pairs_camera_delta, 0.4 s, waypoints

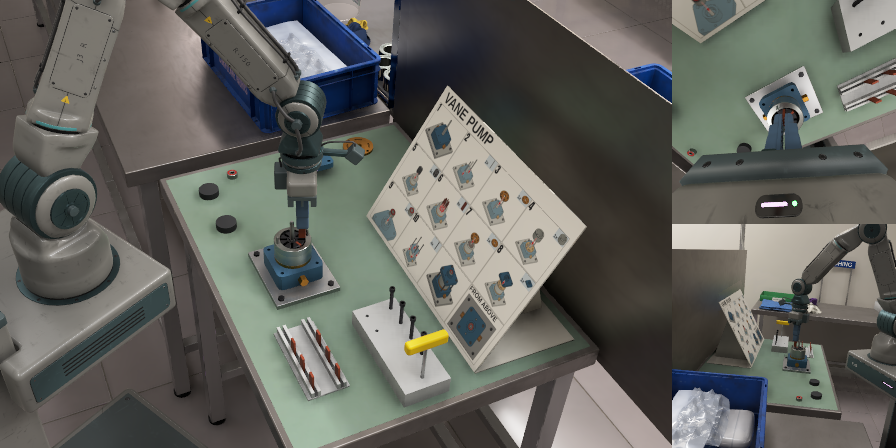R -57 -8 1424, -2 76 65, 3 65 -76, 3. Base. Camera 1047, 1 -76 -65

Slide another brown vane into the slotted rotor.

position x=-2 y=+4 z=+2 rotation rx=-0.7 ry=+0.6 rz=+0.1 grip=-3 | base forward=+0 left=+0 turn_left=+0.0
